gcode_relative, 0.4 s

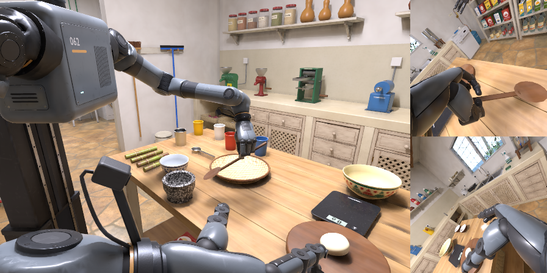R 505 -381 357, 49 84 -23, 84 -53 -16, 96, tips 17 -13 122, 29 106 123, 6 107 125, -18 107 121. L 537 217 189, -3 3 -100, -26 97 3, 0, tips 17 -33 108, 25 -55 110, 6 -45 66, -13 -42 58. Camera 451 -614 563, -6 94 -33, 100 6 -2

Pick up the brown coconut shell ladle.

T2 G91 G1 X-49.6 Y-18.0 Z37.8 A-0.6 B-10.3 C-9.8 S0.0
T2 M100 (thumb) 0.9 0.0 -0.9
T2 M100 (index) 0.0 1.1 0.1
T2 M100 (middle) 0.0 0.0 -1.1
